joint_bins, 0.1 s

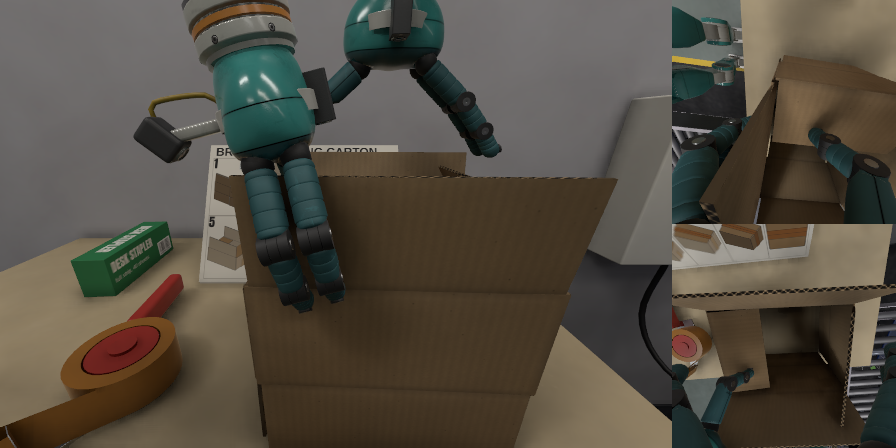R joints 98 39 -66 84 -86 99 -22, 490 -54 269, 2 -1 -100, -4 -100 1, 126, tips 0 -102 126, 12 102 129, -12 103 128. L joints 98 49 -81 112 -83 68 87, 390 16 198, 1 -24 -97, 100 8 -1, 52, tips 0 36 146, 12 -34 147, -12 -33 147. Torso joints 484. Base. Head 0 20. Camera 201 0 301, 94 0 -34, 0 -100 0

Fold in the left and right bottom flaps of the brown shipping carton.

125 127 126 129 125 125 129 255 128 128 128 128 128 128 128 128 128 128 128 128 128 128 128 128 108 128 128 128 128 128 128 128 128 128 128 128 128 128 128 128
